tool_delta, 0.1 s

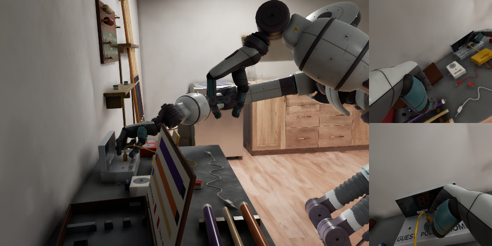R -239 367 1266, -27 62 -74, -96 -12 25, 15, tips 21 33 153, 23 82 155, 9 54 84. L 105 157 893, 0 100 0, 100 0 5, 13, tips 21 -34 153, 23 -82 155, 9 -54 93. Base. Camera 441, -1 20 98, 100 4 0

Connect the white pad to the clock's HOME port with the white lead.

R500500500500500500499t500500500i500500500m499500506 L500500500500500500501t500500500i500500500m501500500 B500500500
